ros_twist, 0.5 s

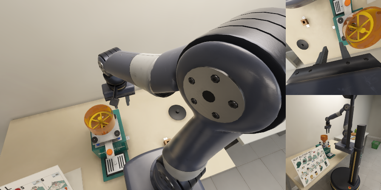R 352 118 356, 0 0 -100, -1 100 0, 39. Base. Head -17 53. Camera 11 132 850, 58 -18 -79, -30 -96 0

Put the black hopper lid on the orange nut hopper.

twist: {linear: {x: 0.031, y: -0.202, z: -0.121}, angular: {x: 0.00, y: 0.01, z: 0.00}}
gripper: {position: 0.039}
cmd_vel: {linear: {x: 0.000, y: 0.000}, angular: {z: 0.000}}
head: {pan: 0.00, tilt: 0.00}
